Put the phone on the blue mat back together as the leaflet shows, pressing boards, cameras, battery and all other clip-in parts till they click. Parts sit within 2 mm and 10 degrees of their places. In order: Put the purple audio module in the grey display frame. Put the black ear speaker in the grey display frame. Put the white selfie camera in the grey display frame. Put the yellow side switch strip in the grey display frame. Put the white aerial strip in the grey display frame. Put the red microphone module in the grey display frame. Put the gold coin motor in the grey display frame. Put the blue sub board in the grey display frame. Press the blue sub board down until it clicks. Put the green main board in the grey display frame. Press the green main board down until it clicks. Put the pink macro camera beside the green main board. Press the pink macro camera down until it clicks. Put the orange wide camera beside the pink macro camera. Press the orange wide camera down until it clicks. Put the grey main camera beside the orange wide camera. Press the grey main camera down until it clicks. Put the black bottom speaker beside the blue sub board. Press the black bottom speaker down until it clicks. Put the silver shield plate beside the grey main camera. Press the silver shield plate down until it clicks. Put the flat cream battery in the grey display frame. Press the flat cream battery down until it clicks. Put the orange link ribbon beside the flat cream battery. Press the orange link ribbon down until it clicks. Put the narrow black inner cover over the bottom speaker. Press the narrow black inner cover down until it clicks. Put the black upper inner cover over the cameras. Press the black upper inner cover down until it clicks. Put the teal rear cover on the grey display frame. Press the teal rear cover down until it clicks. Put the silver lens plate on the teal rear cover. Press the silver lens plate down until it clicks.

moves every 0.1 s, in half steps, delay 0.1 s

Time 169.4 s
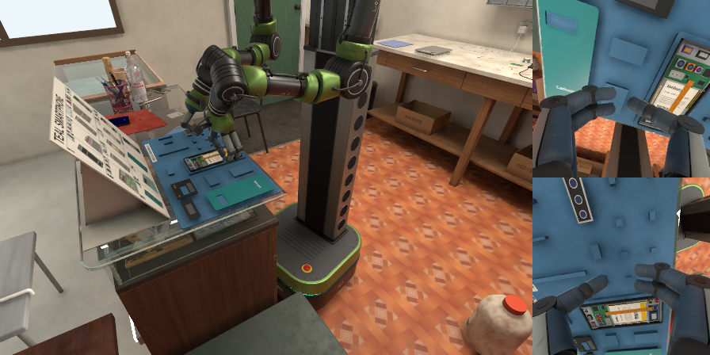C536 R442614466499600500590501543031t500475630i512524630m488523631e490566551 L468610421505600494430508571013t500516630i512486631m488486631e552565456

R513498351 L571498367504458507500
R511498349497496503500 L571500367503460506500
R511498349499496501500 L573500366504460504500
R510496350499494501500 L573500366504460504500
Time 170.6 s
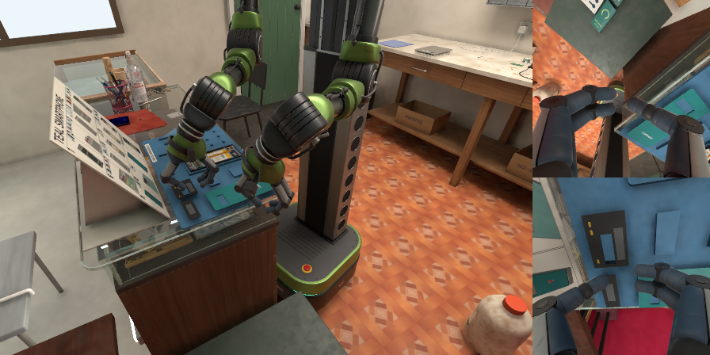C536 R447615397495600499587505549031t500475630i512524630m488523631e479550492 L493610374499600501407499538013t500516630i512486631m488486631e552563442

R503544459
R502534487
hold
hold
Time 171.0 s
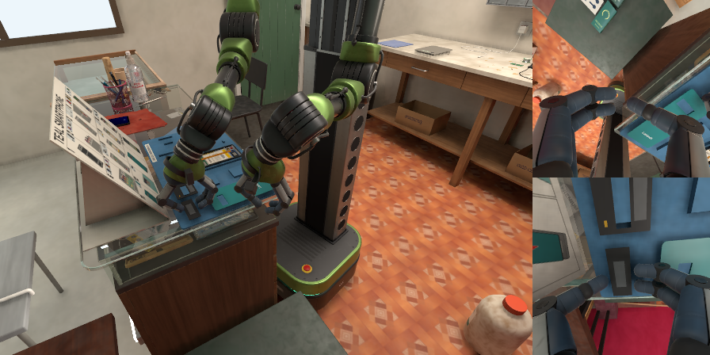C536 R447621386495600498587505549031t500475630i512524630m488523631e477538477 L493610373500600500407500538013t500516630i512486631m488486631e552563442

hold
hold
hold
hold
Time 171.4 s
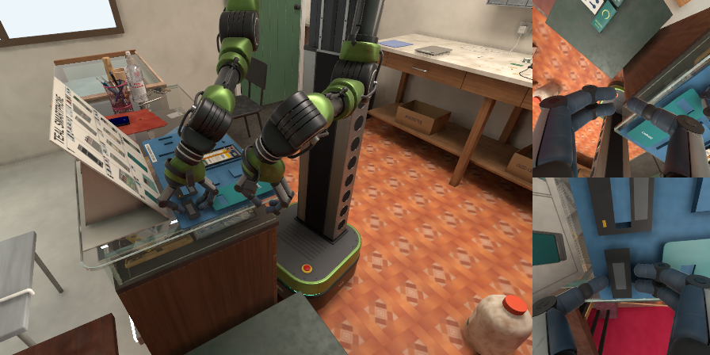C536 R447622386495600498587505549031t500475630i512524630m488523631e477538477 L493610374500600500407500538013t500516630i512486631m488486631e552563442

R500496503
L498498504
hold
hold
hold
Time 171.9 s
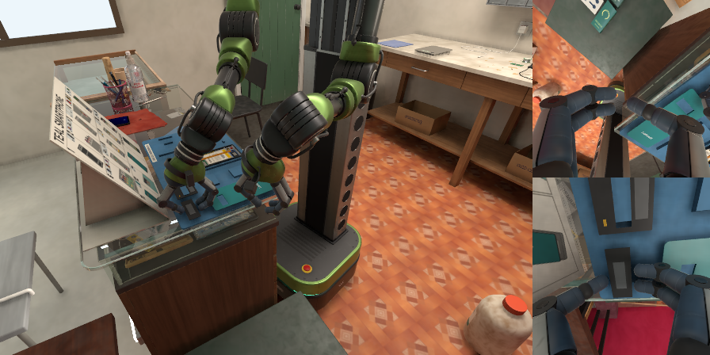C536 R447621386495600497587505549031t500475630i512524630m488523631e477538477 L493610374500600500407500538013t500516630i512486631m488486631e552563442

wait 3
R501496504
R503496506t500504500i500496501m500495500
Rt500505500
Rt500505500i500495500m500495500
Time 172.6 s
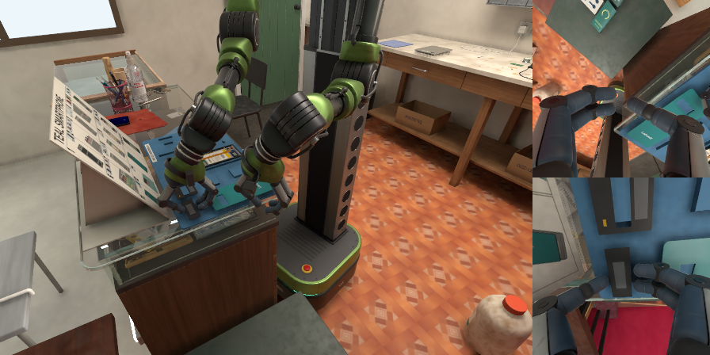C536 R447621386495600497587505549028t500477630i512522631m488521631e478538477 L493610374500600500407500538013t500516630i512486631m488486631e552563442

Rt500505500i500494500m500495500
Rt500505500i500494500m500495500
Rt500505500i500495500m500495500
Rt500501500m500499500
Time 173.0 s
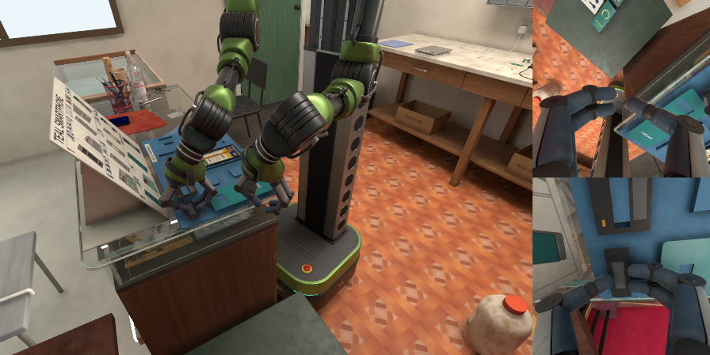C536 R448621386495600497587505549017t500482631i512516632m488516632e478538478 L493610374500600500407500538013t500516630i512486631m488486631e552563442

Rt500503498i500498498m500498498
R498496504
R501476510
R506456522
R516452556
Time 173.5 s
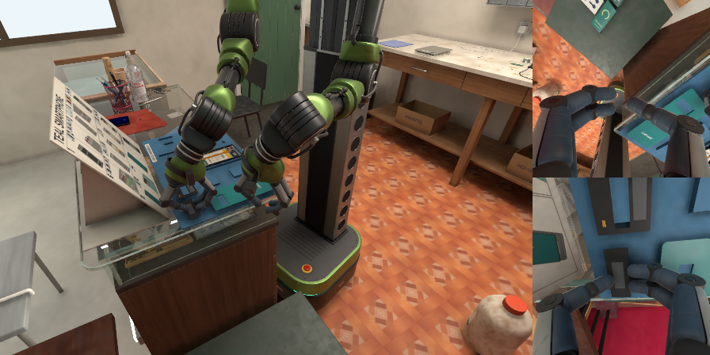C536 R447620387495600498587505549017t500482630i512516630m488516630e478541480 L493610374500600500407500538013t500516630i512486631m488486631e551563442

R525462593501500499500
R534480623
R538490636502500496500
R539496641
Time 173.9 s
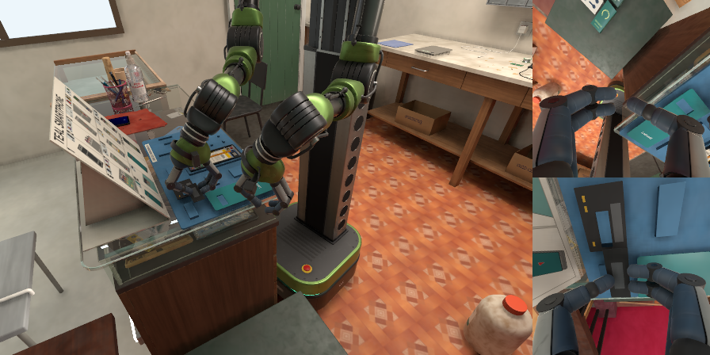C536 R451614400496600498587505549016t500483629i512516630m488516630e481554498 L493610374500600500407500538013t500516630i512486631m488486631e552563442

R539498641502500496500
R537500642503500497500
R539500641504500496500
R539500641
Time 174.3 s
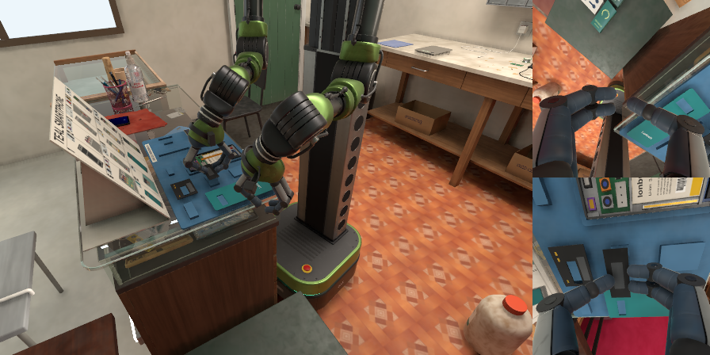C536 R457614421497600498587503549016t500483629i512516630m488516630e485563520 L493610374500600500407500538013t500516630i512486631m488486631e551563442

R539500641
R537502639503500497500
R536506632
R528520605
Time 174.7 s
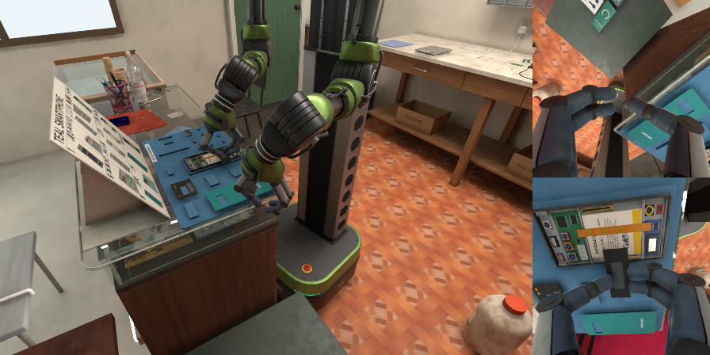C536 R463614440499600499587502549016t500483629i512516630m488516630e487566535 L493610374500600500407500538013t500516630i512486631m488486631e551563442

R519534572
R510532537501500499500
R505520517
hold
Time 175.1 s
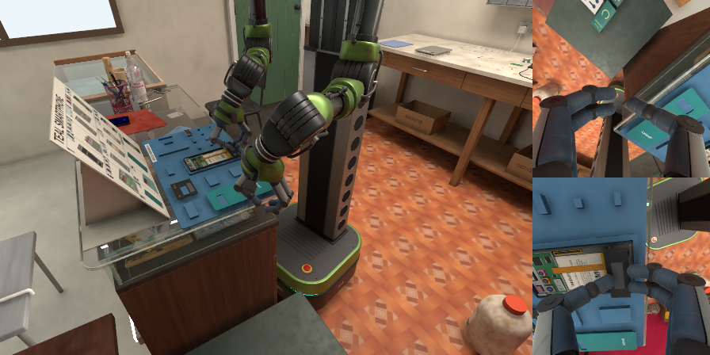C536 R466618454499600500587501549016t500483629i512516630m488516630e488566549 L493610374500600500407500538013t500516630i512486631m488486631e551563442

hold
hold
hold
hold
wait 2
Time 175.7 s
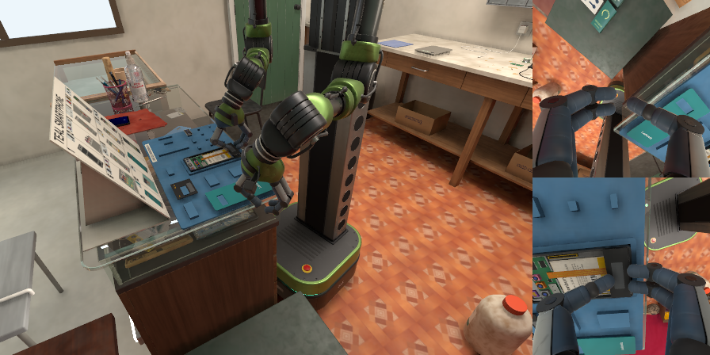C536 R467619454500600500587500549016t500483629i512516630m488516630e488566549 L493610374500600500407500538013t500516630i512486631m488486631e551563442

hold
R501500501
hold
R503500500
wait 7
R501502501499500501500
R504506502497500503500
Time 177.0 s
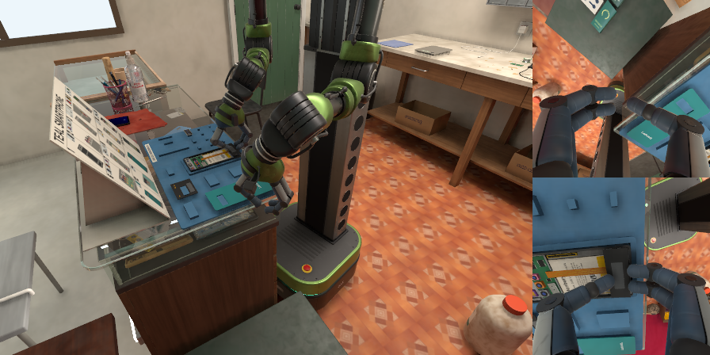C536 R467619454500600500587500549016t500483629i512516630m488516630e488566549 L493610374500600500407500538013t500516630i512486631m488486631e551563442

hold
R504504502
hold
hold
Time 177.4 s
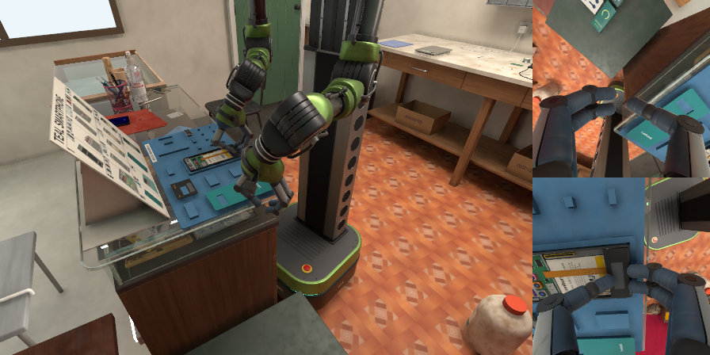C536 R467620454499600499587502550016t500483629i512516630m488516630e488566550 L493610374500600500407500538013t500516630i512486631m488486631e551563442

hold
hold
R499500501501500501500
hold
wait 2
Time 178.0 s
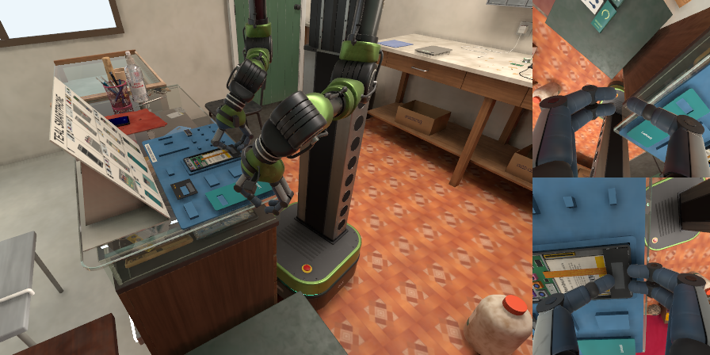C536 R467620454498600500587502550016t500483629i512516630m488516630e488566549 L493610374500600500407500538013t500516630i512486631m488486631e551563442

Rt500500499i500499500m500499500
Rt500498500i500502500m500502500
Rt500496500i500504500m500504500
Rt500495501i500505500m500505500
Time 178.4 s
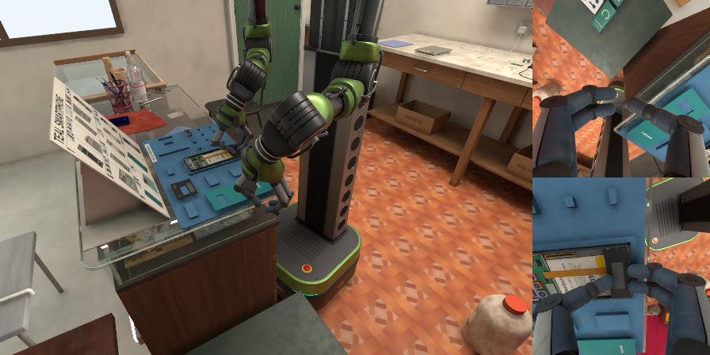C536 R467620454498600500587502550019t500482629i512517630m488517630e488566549 L493610374500600500407500538013t500516630i512486631m488486631e551563442

R501498501
hold
Rt500499500
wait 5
R500496503
R501494504
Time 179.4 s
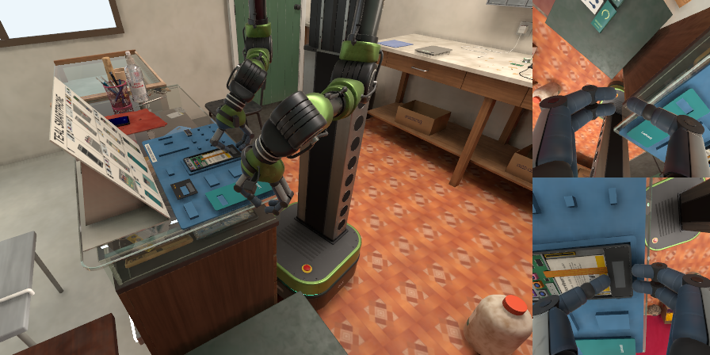C536 R467620454498600500587502550026t500478630i512521631m488521630e488566549 L493610374500600500407500538013t500516630i512486631m488486631e551563442

R504494504500500497500
R508494506503500494500
R512496510505500490500
R516496512506500486500
